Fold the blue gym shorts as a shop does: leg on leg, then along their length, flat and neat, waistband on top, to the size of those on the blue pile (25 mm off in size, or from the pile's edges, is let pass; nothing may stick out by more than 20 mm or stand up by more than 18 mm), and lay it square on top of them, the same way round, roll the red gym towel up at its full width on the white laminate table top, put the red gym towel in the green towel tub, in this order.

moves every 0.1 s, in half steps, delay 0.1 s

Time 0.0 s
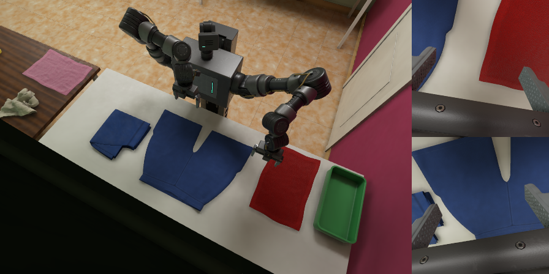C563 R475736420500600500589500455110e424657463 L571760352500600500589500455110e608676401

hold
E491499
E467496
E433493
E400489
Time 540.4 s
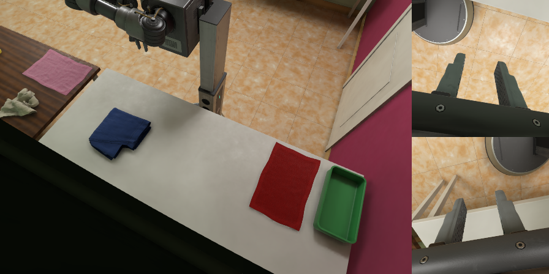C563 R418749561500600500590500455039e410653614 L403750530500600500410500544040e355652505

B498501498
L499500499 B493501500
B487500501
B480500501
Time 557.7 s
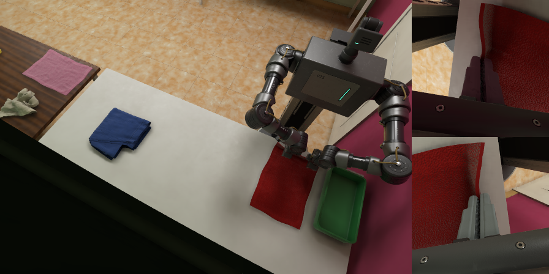C563 R620807386520589541540454580003e559715386 L651807369520589541460545421003e687713323

hold
hold
hold
hold
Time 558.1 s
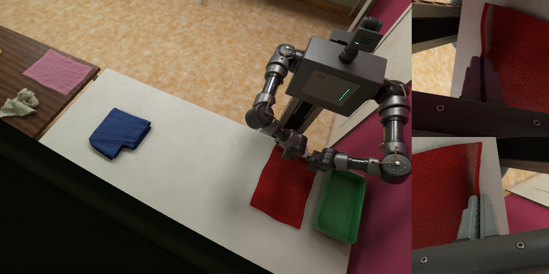C563 R620806386521588542539453579003e559715386 L651806369521588542460547421003e687713323

hold
hold
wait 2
L502502499
hold
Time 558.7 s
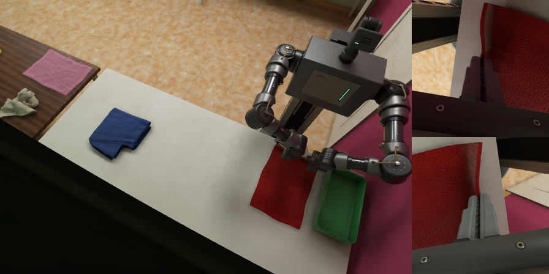C563 R620806386521588542539453579003e559715386 L651806369521588542460547421003e687713323

hold
hold
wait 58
R496504493511500495500 L496502493511500495500
R490506485521500489500 L492506484521500489500
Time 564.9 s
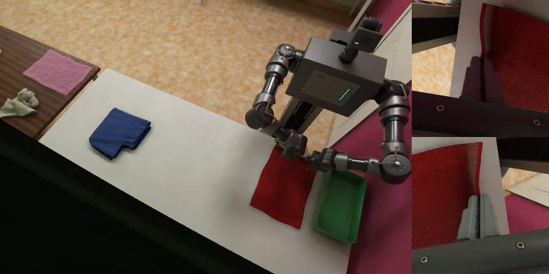C563 R620807386522587544539451578003e559715386 L651807369522587544461549422003e686714323

R487508479528500488500 L489508479527500487500e463510512
R488508477528500488500 L489510479527500487500
R491514482525500487500 L491512482523500488500
R494518487521500489500 L494516487521500489500
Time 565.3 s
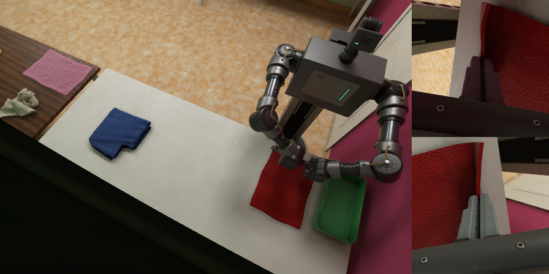C563 R617809381530575560534433567003e566719383 L649809364530575559466566433003e679717326

R495520489521500489500 L495520489521500487500
R494518487520500490500 L495520489520500490500
R496512491513500494500 L496512493513500494500
L498504496
